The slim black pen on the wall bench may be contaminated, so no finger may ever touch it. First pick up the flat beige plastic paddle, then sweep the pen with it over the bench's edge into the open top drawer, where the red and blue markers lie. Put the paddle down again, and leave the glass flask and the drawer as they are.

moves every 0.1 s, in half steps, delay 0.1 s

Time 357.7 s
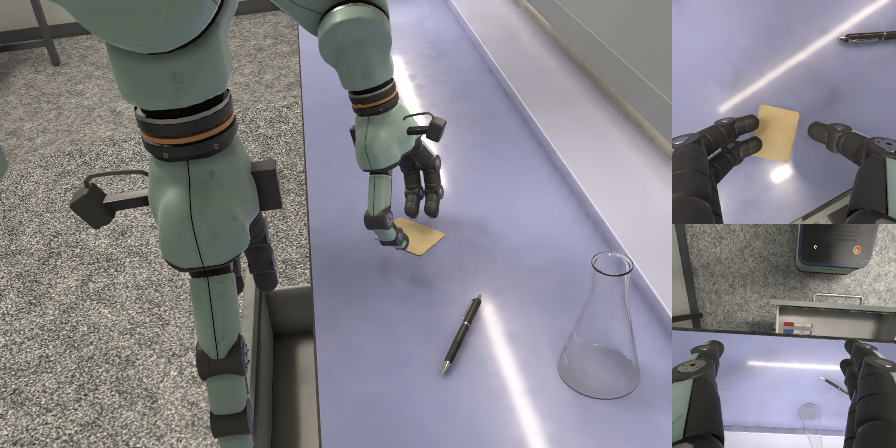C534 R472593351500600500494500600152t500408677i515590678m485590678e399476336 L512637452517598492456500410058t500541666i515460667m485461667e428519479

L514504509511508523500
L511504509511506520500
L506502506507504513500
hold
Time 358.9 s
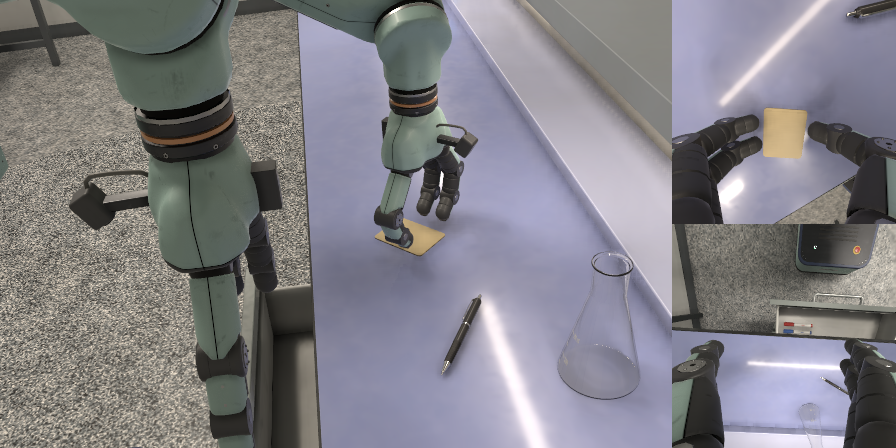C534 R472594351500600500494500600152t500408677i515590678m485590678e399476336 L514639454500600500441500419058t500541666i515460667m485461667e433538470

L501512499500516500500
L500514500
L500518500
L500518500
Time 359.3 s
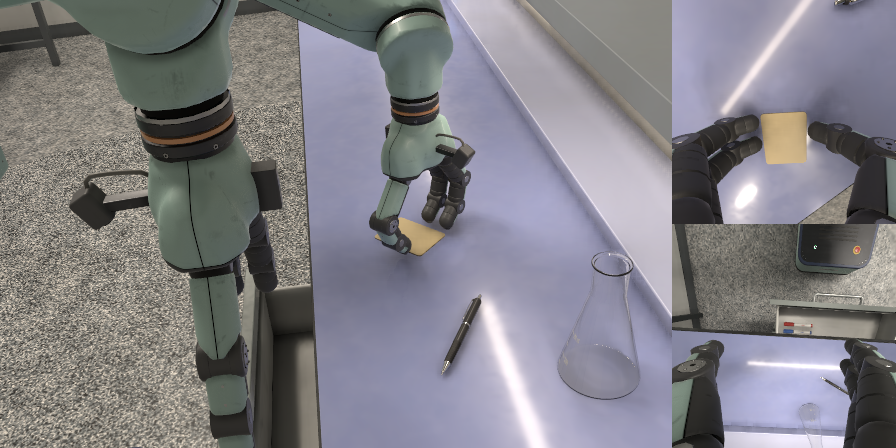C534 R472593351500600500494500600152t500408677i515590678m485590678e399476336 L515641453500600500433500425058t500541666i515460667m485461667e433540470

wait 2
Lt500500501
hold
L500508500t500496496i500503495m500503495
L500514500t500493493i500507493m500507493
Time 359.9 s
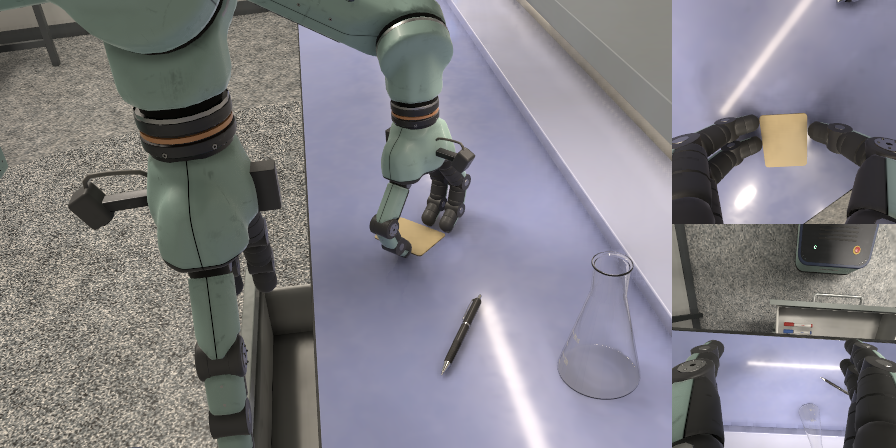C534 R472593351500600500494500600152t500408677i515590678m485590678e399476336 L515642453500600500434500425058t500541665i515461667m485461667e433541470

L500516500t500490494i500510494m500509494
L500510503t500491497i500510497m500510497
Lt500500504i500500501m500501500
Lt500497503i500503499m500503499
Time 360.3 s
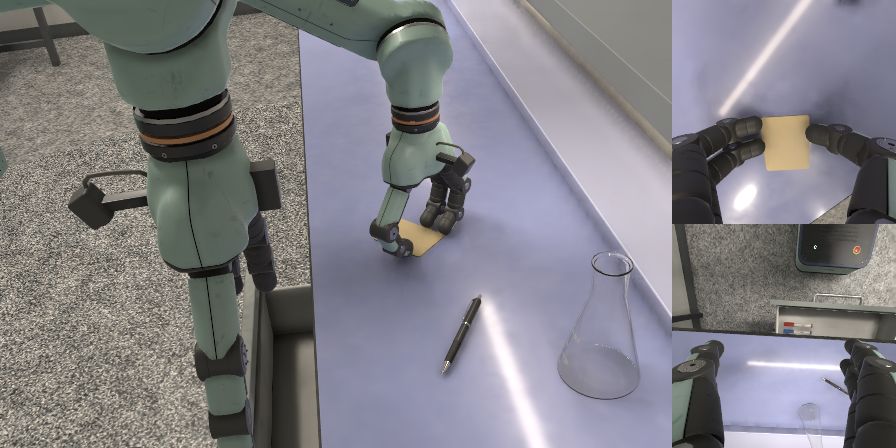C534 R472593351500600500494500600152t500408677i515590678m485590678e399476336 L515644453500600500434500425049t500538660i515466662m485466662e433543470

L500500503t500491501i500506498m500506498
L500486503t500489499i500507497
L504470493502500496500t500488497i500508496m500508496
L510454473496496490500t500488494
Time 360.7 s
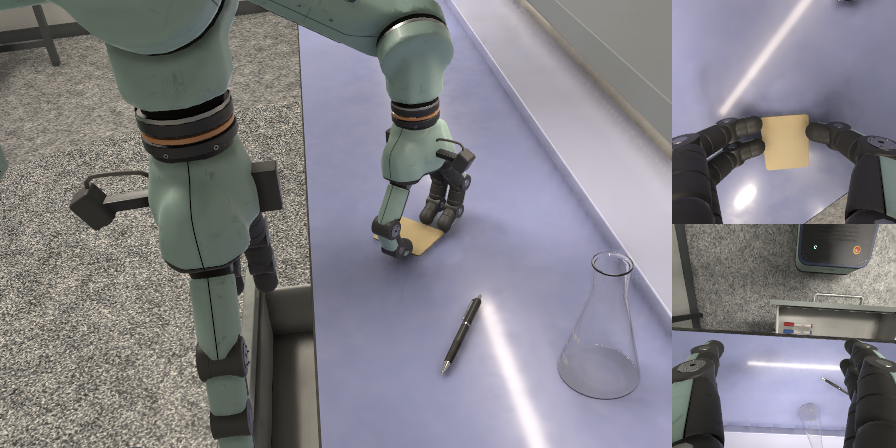C534 R472594351500600500494500600152t500408677i515590678m485590678e399476336 L515643453500600500434499425050t500538664i515465662m485465662e433542470

L517450448490492481500i500508496
L527460424486490471500
L533470407481488466500
L536476399478486466500
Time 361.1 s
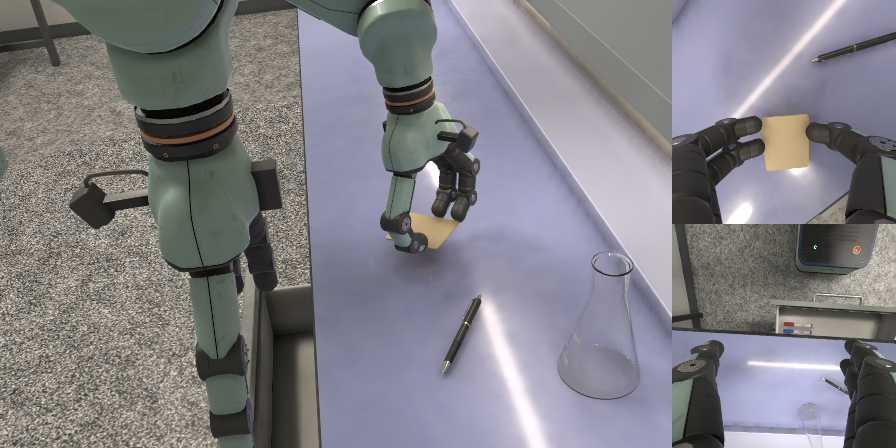C534 R472593352500600500494500600152t500408677i515590678m485590678e399476336 L520633440516598493438504421050t500538663i515465661m485465661e431530469

L537480400477486464500
L537486398475486463500
L537490400474488464500
L536494402475488466500
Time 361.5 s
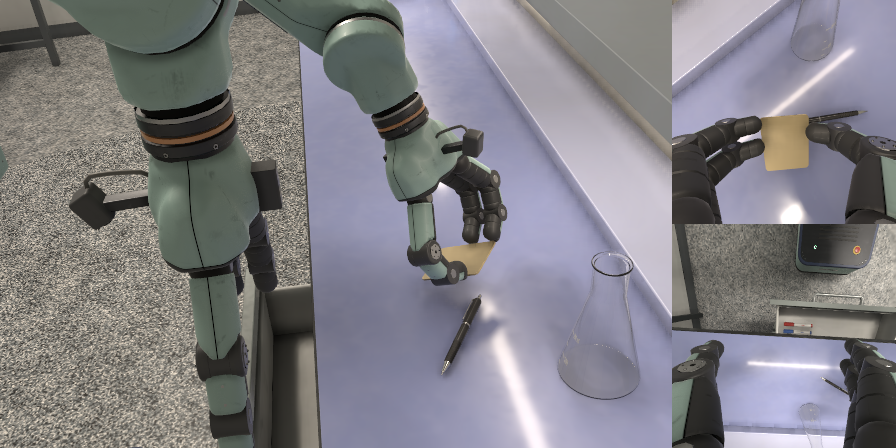C534 R472593351500600500494500600152t500408677i515590678m485590678e399476336 L528629419541589480448505415050t500538663i515465661m485465661e429523464

L534498412477490467500
L527498424479492473500
L521500447483494480500
L515500466490496487500
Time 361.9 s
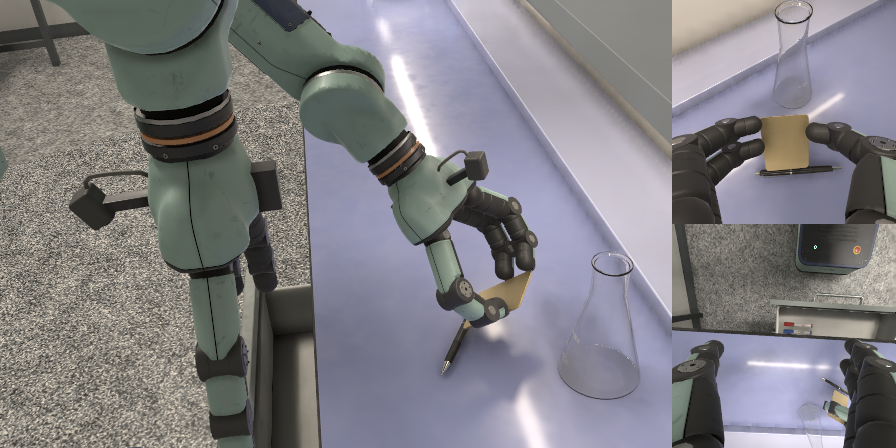C534 R472593351500600500494500600152t500408677i515590678m485590678e399476336 L535628401559575471455501411050t500538663i515465661m485465661e427525454

L509500480495498491500
Lt500488494i500508498m500508498
hold
hold
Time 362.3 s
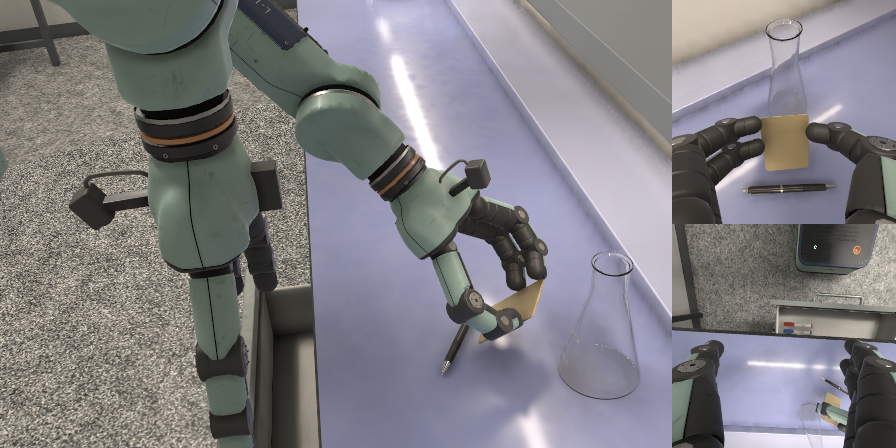C534 R472593351500600500494500600152t500408677i515590678m485590678e399476336 L537628398563571469456500410051t500538663i515465661m485465661e427527449

L497510500
L493520501500498500500
L489524503
L487518504
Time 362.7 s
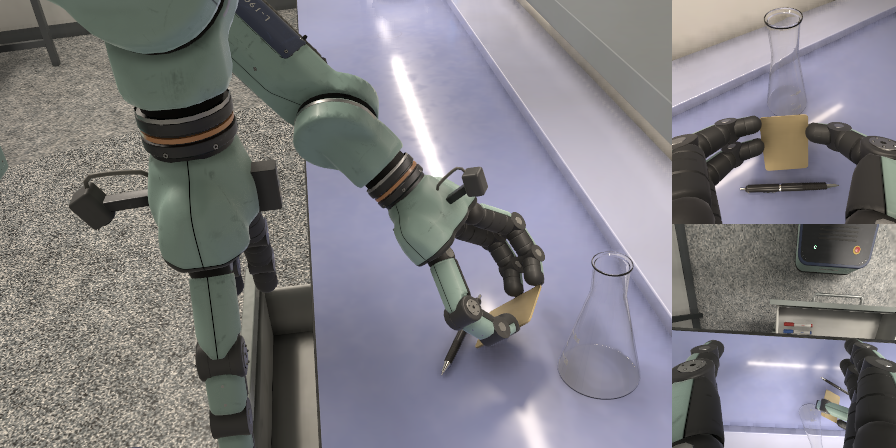C534 R472593351500600500494500600152t500408677i515590678m485590678e399476336 L536630398564571470456500410051t500538662i515464662m485464661e427528449

L481508510
L473502515499498501500
L460500522499490501500
L449502527500480500500
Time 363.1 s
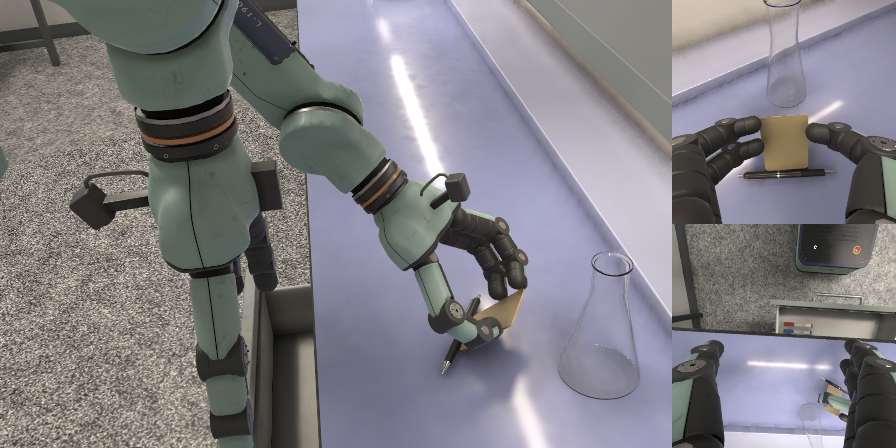C534 R472593351500600500494500600152t500408677i515590678m485590678e399476336 L532632399564571470457500410051t500538662i515464662m485464662e426525448

L443500527500472500500
L440500527501466501500
L437498527503462500500e423480380
L434498521503462500500e416492378
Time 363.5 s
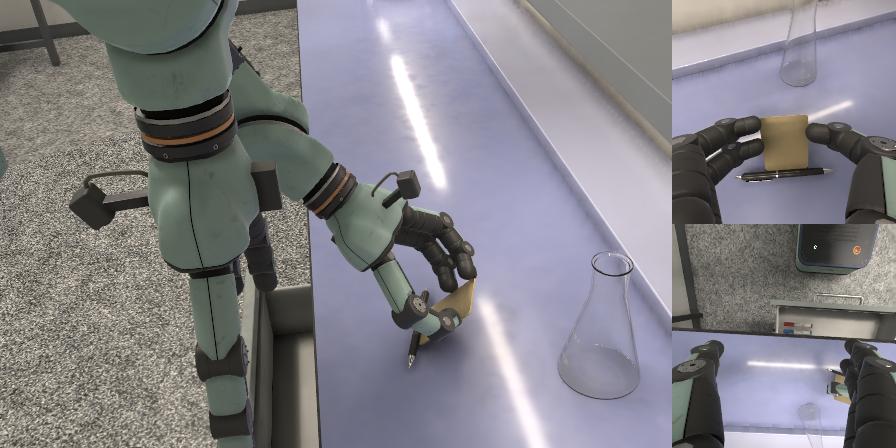C534 R472593351500600500494500600152t500408677i515590678m485590678e399476336 L519633406568571483477499403051t500537662i515464662m485464662e417516433

L433498517501462499500e413506384
L433500514501464499500e412514394
L431500506503474500500e420510413
L429498499501486501500e432500438
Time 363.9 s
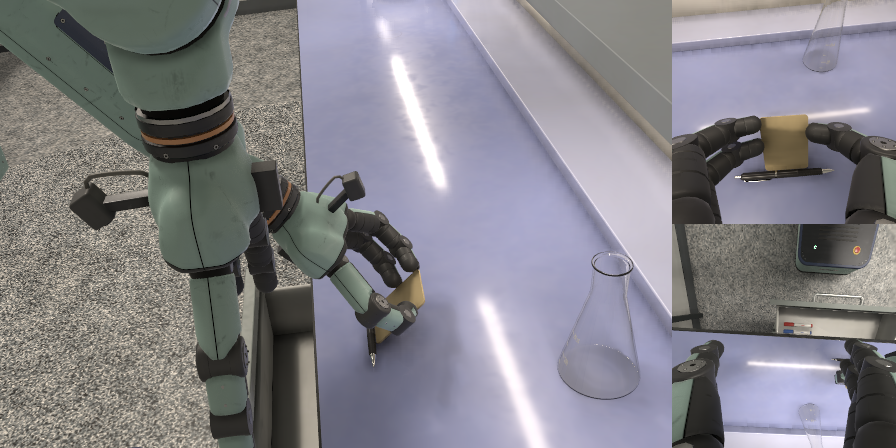C534 R472594351500600500494500600152t500408677i515590678m485590678e399476336 L505632410571571501502499400051t500537662i515464662m485464662e400515411

L432500496e444490459
L436502497e455490471
L448502498e464490479
L459500498e472492485
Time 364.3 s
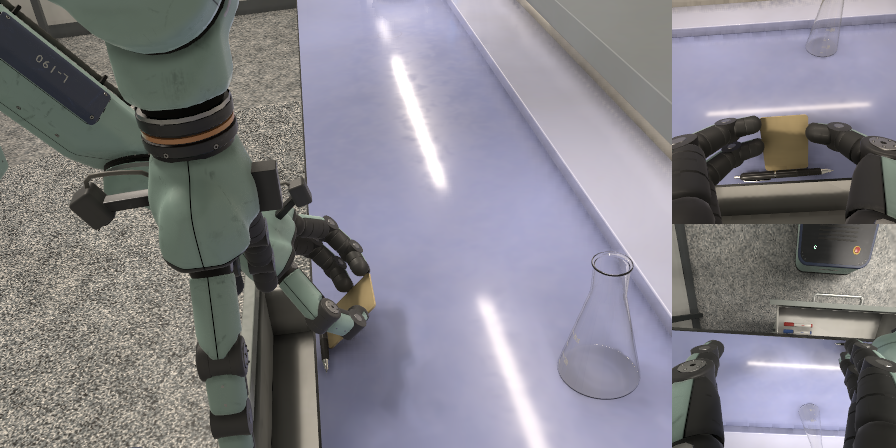C534 R472593351500600500494500600152t500408677i515590678m485590678e399476336 L491632410570571504506499400051t500537662i515464662m485464662e388514402

L473502498500498500500e483494491
L484498498e490494496
L496492498e494492500
L506484500e497490506
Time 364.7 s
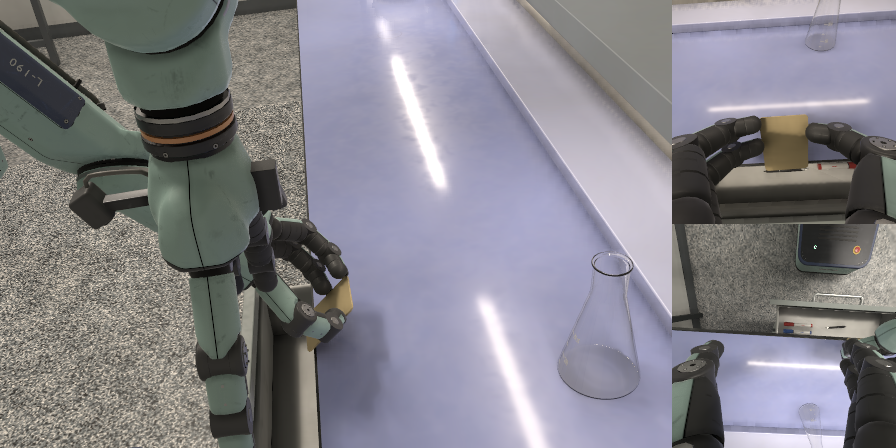C534 R472593351500600500494500600152t500408677i515590678m485590678e399476336 L486632409571571504507499400051t500537662i515464662m485464662e384512400

L517478500e504488510
L521478502
L516486502i500508498m500508498
L506494500
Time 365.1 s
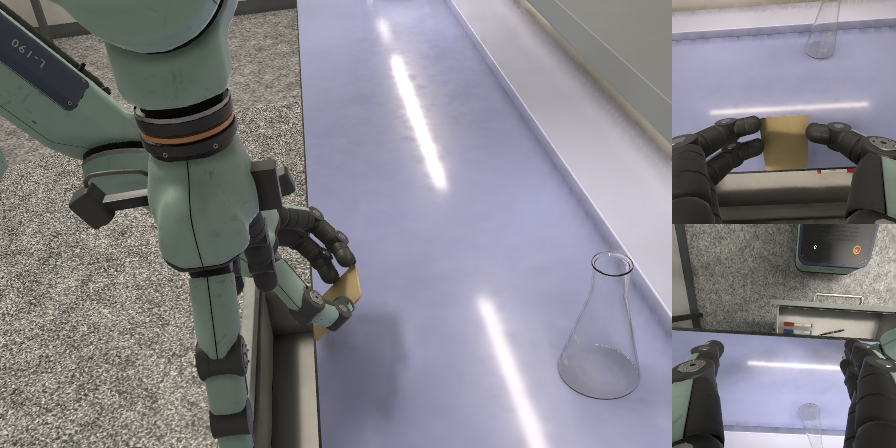C534 R472593351500600500494500600152t500408677i515590678m485590678e399476336 L489628410570571504507500400051t500537662i515464662m485464662e384510401

L500498500
hold
L501500504501502501500
L509502527504504507500
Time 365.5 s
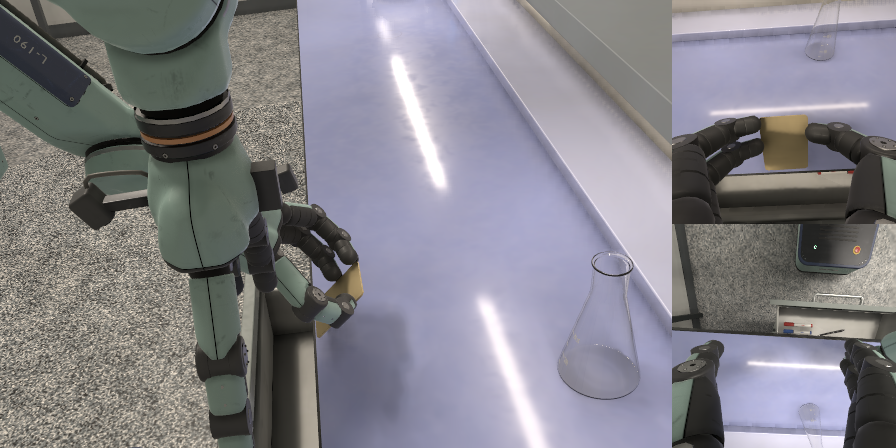C534 R472593351500600500494500600152t500408677i515590678m485590678e399476336 L490627410570571504506500400051t500537662i515464662m485464662e385509402

L519504554505508514500
L528508578508512523500
L535508594509514527500
L536506601511516529500
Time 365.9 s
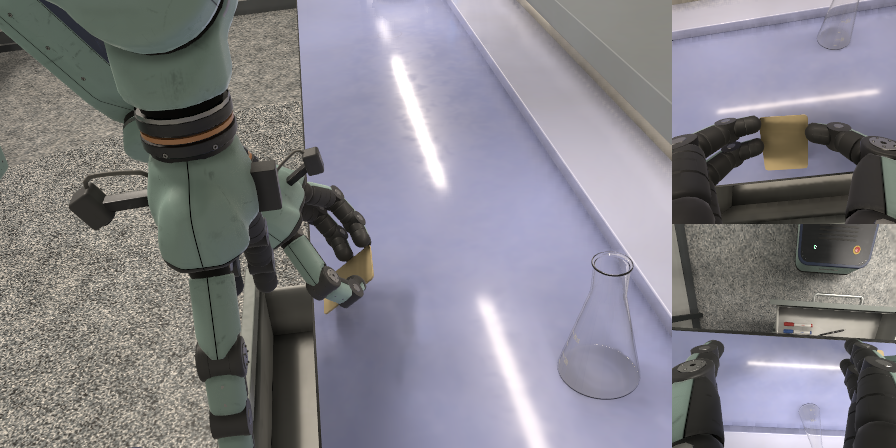C534 R472593351500600500494500600152t500408677i515590678m485590678e399476336 L494629422562579504500505400051t500537662i515464662m485464662e395504414

L536506604509518530500
L537506605506518530500
L539508607506518530500e564508639
L539508607506520530500e555522627
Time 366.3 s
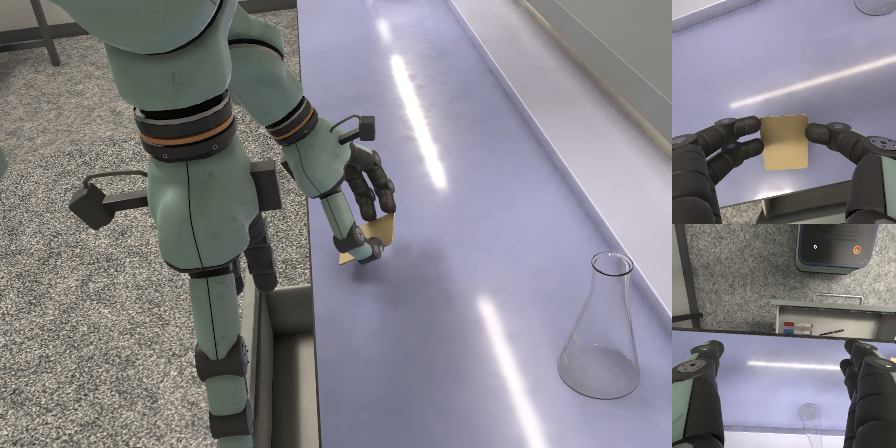C534 R472593351500600500494500600152t500408677i515590678m485590678e399476336 L501631444544590503485511402051t500537662i515464662m485464662e412500442

L539508604504522530500
L537508605504520530500
L536512604504520530500
L532512591502518526500
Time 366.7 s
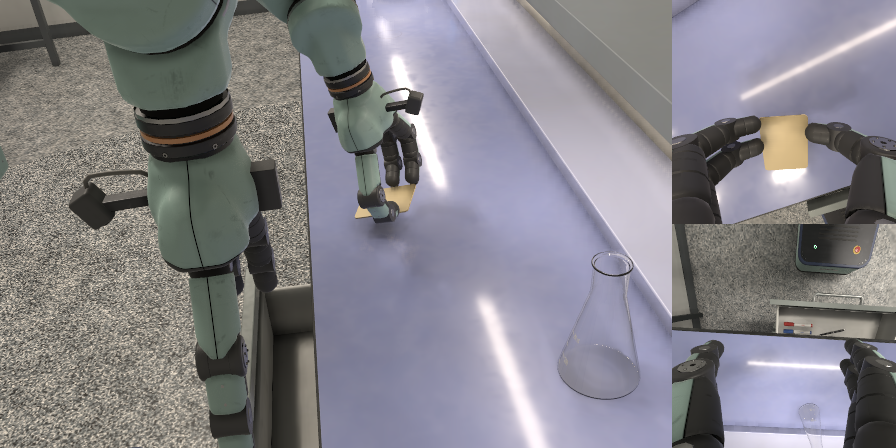C534 R472593352500600500494500600152t500408677i515590678m485590678e399476336 L509633466524597502469510405051t500537662i515464662m485464662e422507467

L529512580501516521500
L524512571500514520500
L521514563500512517500
L520514553500510514500
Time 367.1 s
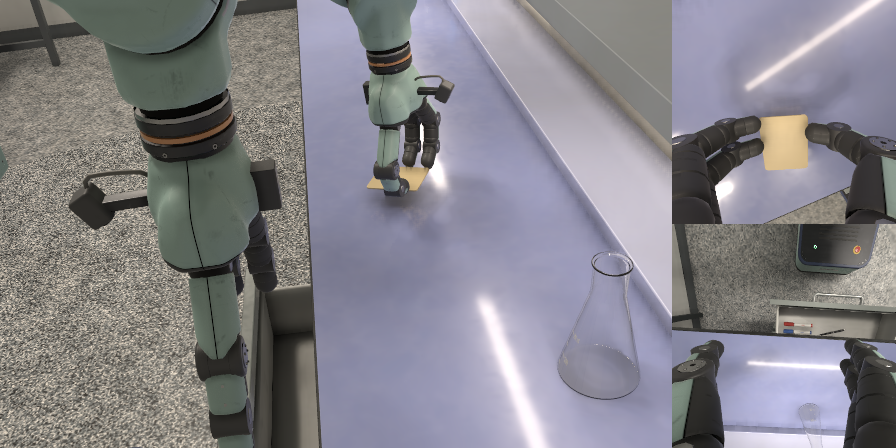C534 R472593351500600500494500600152t500408677i515590678m485590678e399476336 L514635483509600500457504410051t500537662i515464662m485464662e429522480

L517516544501510513500
L511526531500506508500
L505534517498504504500
L503530506
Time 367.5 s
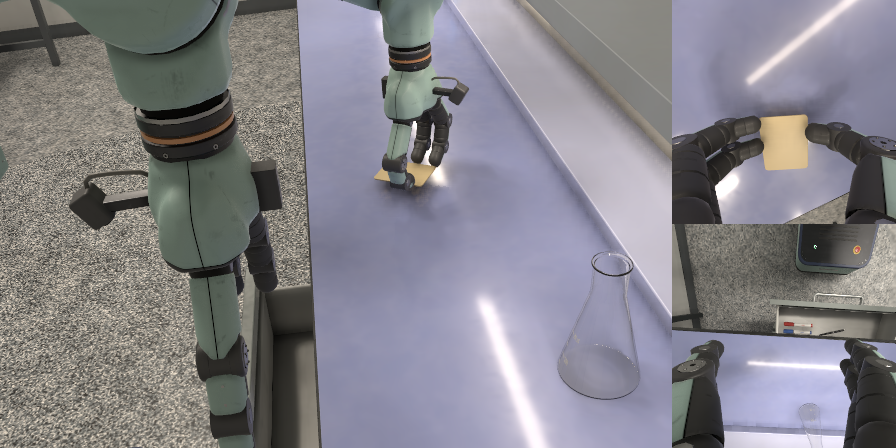C534 R472593351500600500494500600152t500408677i515590678m485590678e399476336 L517640491500600500452500412051t500537662i515464662m485464662e433539485

L503520500
hold
hold
hold
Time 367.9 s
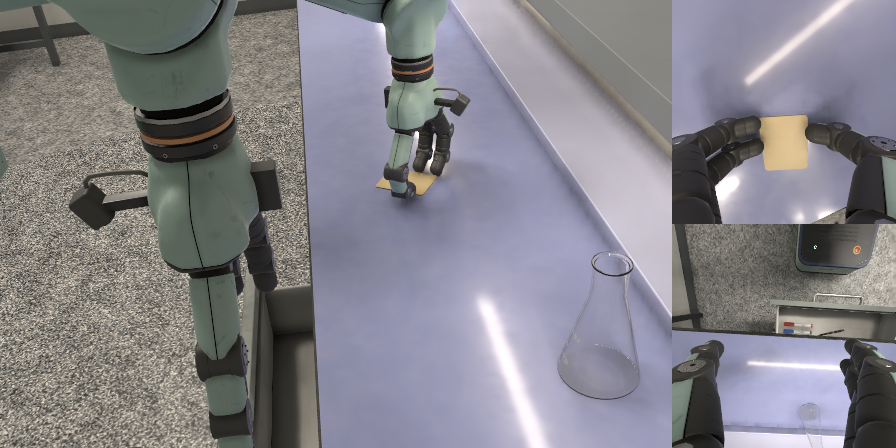C534 R472593351500600500494500600152t500408677i515590678m485590678e399476336 L517644492500600499451500413051t500537662i515464662m485464662e434545486

Lt500491496i500506498m500506498
L500498500t500497499i500502500m500502500
L500492500t500500501i500500501m500500501
L500486500t500501502i500499502m500499502
L497480500501500501500t500502502i500499502m500499502
L492476500t500504504i500497504m500497504
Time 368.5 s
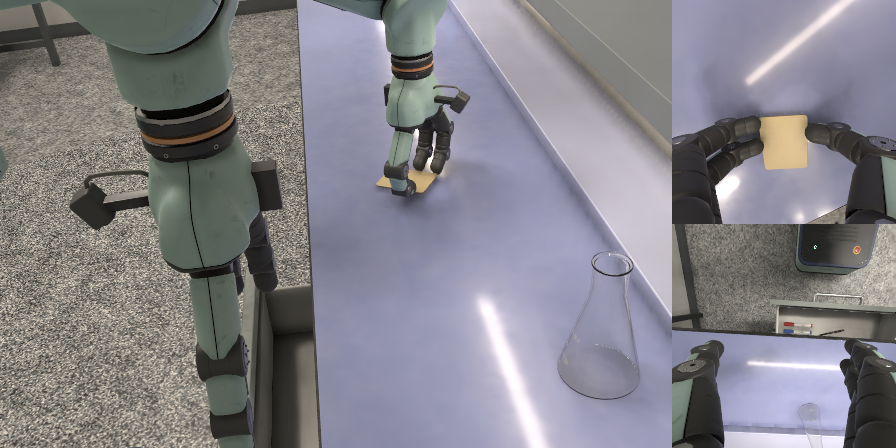C534 R472593351500600500494500600152t500408677i515590678m485590678e399476336 L517642492500600500451500413051t500537662i515463663m485463663e433543486

L482464498t500505507i500497507m500497507
L468450498t500508512i500491513m500492513
L452442496t500509510i500490511m500491511
L441444496500500500500t500510506i500489507m500489507
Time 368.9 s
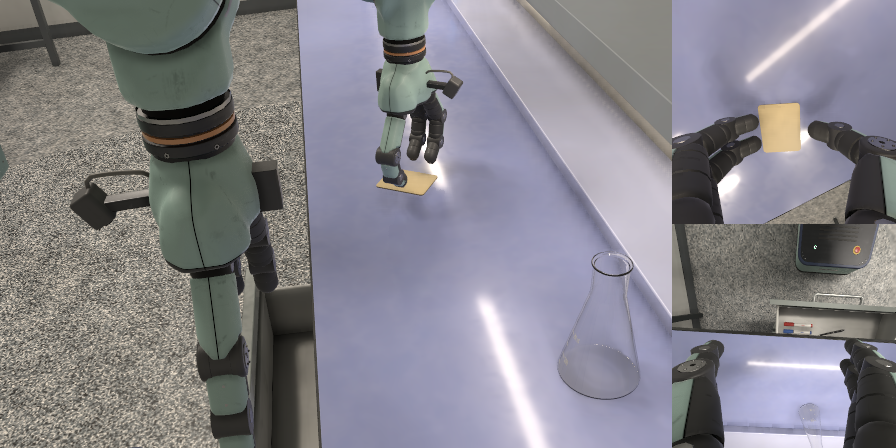C534 R472594351500600500494500600152t500408677i515590678m485590678e399476336 L515636492500600500451500413060t500542668i515459669m485459669e432532486

L432442496t500511502i500490502m500489502
L424440496t500509500i500492500m500491500
L418438495t500506500i500494500m500494500
L427446496t500503500
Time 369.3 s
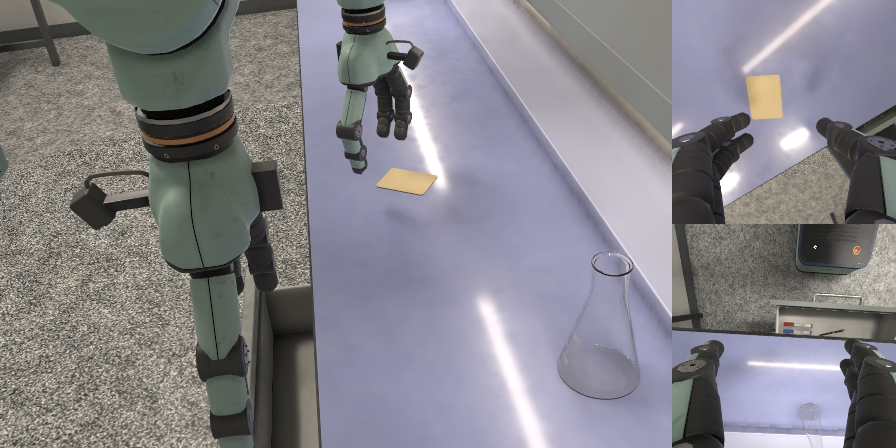C534 R472594351500600500494500600152t500408677i515590678m485590678e399476336 L500623491501600500451500413089t500556677i515445678m485445678e423508487

L442458497t500502500
L463474499
L479484498
hold
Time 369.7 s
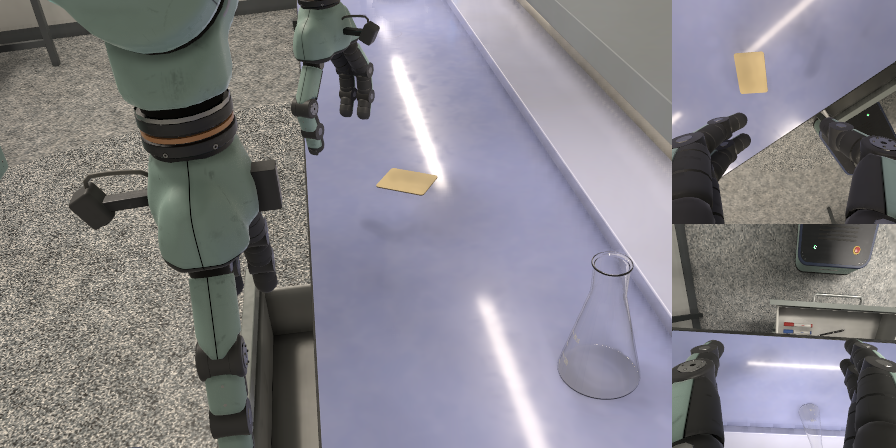C534 R472593351500600500494500600152t500408677i515590678m485590678e399476336 L487613490501600500451500413094t500559677i515442678m485442678e414493488

L497498500
hold
hold
hold
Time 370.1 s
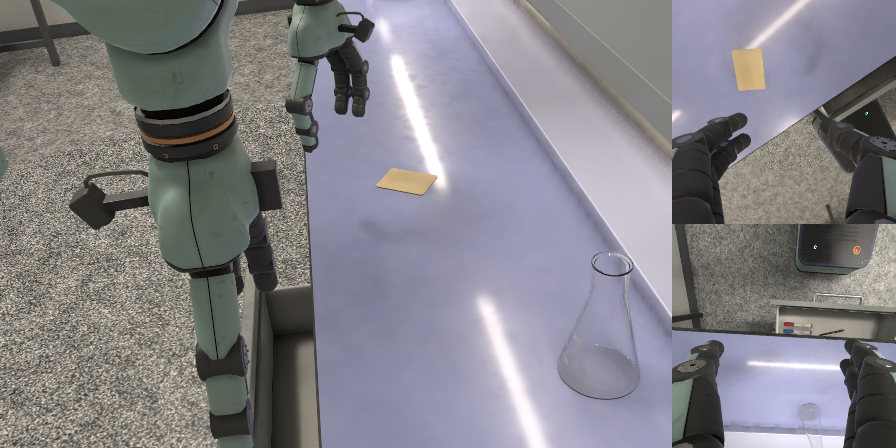C534 R472593351500600500494500600152t500408677i515590678m485590678e399476336 L486613490500600500451500413095t500559676i515442678m485442678e413492488

hold
hold
hold
hold
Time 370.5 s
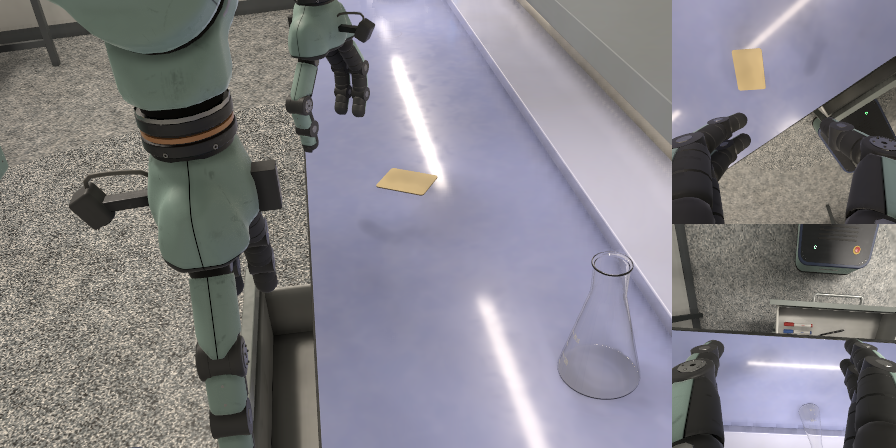C534 R472593351500600500494500600152t500408677i515590678m485590678e399476336 L486613490500600500451500413095t500559676i515442678m485442678e413493487

hold
hold
hold
hold
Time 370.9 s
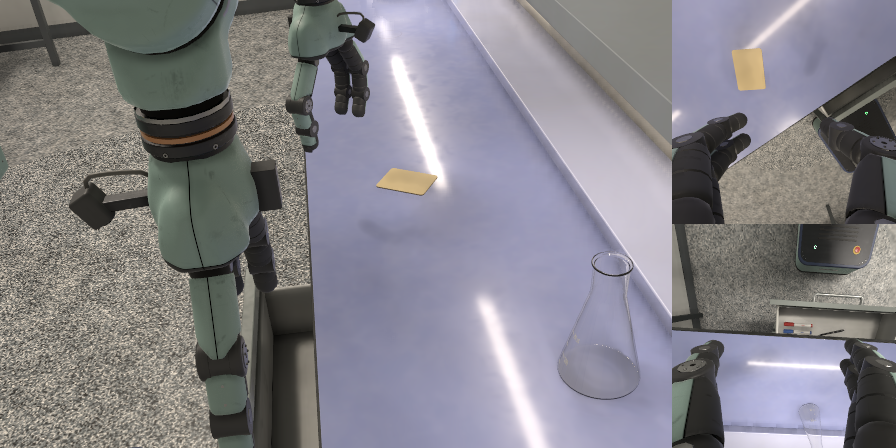C534 R472593351500600500494500600152t500408677i515590678m485590678e399476336 L486613490500600500451500413095t500559676i515442678m485442678e413493487

done
